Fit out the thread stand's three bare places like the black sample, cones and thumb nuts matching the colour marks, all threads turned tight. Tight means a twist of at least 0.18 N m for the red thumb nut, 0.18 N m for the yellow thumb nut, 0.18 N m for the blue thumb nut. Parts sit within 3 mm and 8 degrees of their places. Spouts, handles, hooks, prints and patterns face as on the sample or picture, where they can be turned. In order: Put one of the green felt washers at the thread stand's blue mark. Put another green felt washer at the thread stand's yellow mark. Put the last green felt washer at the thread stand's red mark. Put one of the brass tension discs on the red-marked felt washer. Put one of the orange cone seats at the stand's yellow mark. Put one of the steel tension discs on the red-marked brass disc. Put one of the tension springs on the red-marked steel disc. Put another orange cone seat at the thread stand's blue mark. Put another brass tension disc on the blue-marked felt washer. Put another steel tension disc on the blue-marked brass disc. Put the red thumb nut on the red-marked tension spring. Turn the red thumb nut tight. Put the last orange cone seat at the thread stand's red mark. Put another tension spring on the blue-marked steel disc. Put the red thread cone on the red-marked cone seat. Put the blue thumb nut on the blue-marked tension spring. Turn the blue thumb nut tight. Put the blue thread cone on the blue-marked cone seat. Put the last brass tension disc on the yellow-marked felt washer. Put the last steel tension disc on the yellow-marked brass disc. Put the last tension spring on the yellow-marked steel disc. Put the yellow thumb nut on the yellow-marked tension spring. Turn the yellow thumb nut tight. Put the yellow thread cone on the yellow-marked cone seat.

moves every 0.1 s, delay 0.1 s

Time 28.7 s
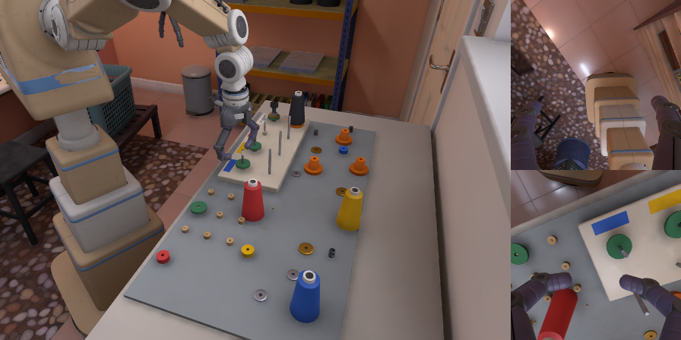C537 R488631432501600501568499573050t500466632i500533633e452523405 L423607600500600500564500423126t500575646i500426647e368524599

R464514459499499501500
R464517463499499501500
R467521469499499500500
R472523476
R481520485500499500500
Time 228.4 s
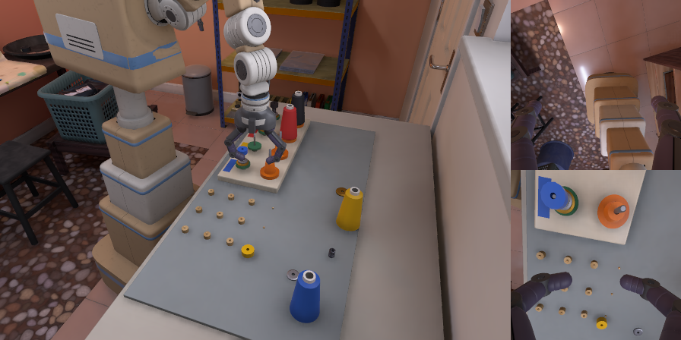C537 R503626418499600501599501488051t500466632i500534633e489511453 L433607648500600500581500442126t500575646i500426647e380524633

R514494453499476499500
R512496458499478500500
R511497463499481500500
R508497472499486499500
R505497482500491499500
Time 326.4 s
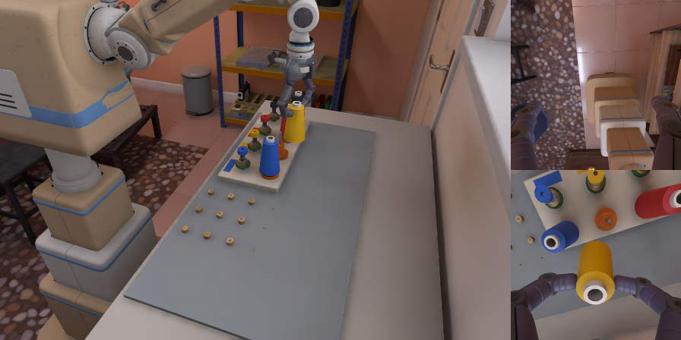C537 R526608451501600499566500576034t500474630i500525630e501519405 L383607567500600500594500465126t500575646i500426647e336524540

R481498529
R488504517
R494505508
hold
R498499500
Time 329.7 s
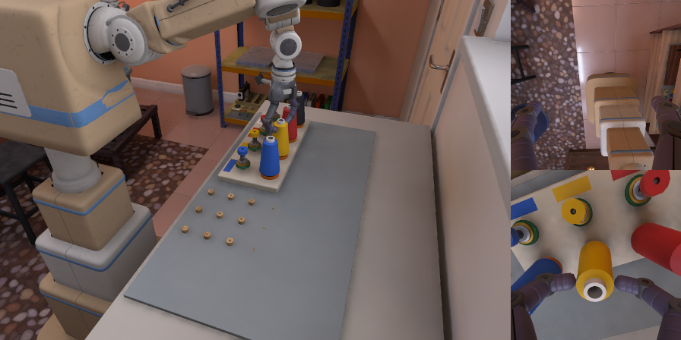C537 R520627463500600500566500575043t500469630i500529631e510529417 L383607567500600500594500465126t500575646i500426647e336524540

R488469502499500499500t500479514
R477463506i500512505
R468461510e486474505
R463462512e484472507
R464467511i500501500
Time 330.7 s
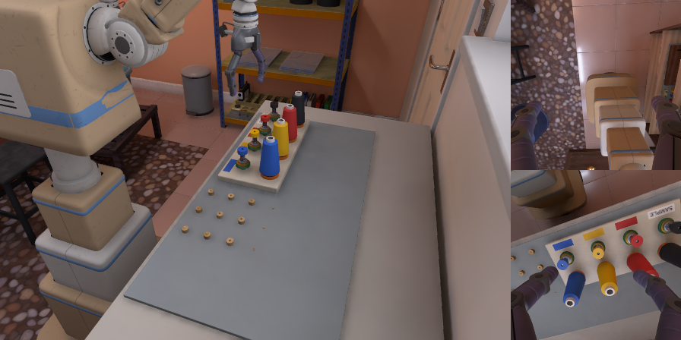C537 R497598472501600500566500575089t500447646i500553647e497509419 L383607567500600500594500465126t500575646i500426647e336524540

hold
hold
hold
hold
hold
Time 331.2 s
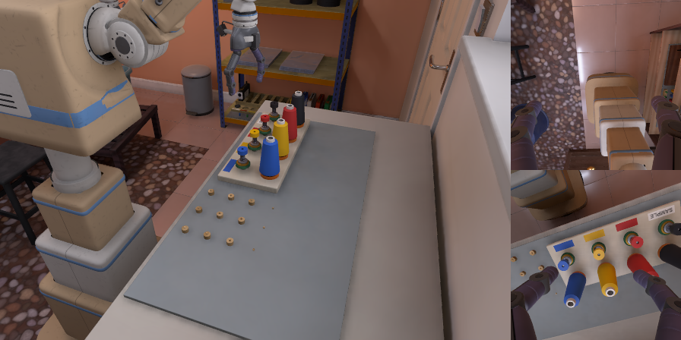C537 R496598472500600500566500575089t500447646i500553647e497509419 L383607567500600500594500465126t500575646i500426647e336524540

hold
hold
hold
hold
hold
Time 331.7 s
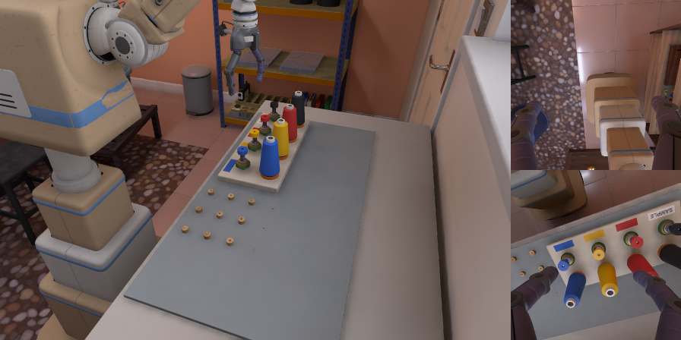C537 R496598472500600500566500575089t500447646i500553647e497509419 L383607567500600500594500465126t500575646i500426647e336524540

done
